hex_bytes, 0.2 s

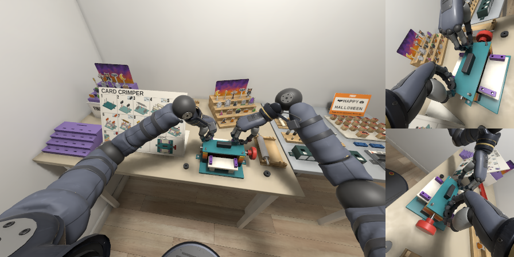R 211 408 373, 0 100 0, -100 0 7, 17, tips 16 31 124, 24 63 125, 6 62 124, -10 40 60, -21 40 54. L 60 410 394, 0 100 0, -74 -1 -67, 16, tips 13 -31 124, 24 -63 125, 6 -62 124, -9 -40 61, -21 -39 55. Base. Camera 522, 0 67 74, 100 0 0

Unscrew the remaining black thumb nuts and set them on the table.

7FA7FD7F88017FA3E9CEB80175483480F85481580184F81A8027FE80E8008008008008067FD80980F3EECF67DD8B28348087A18188017B1821801801816800800800800800800
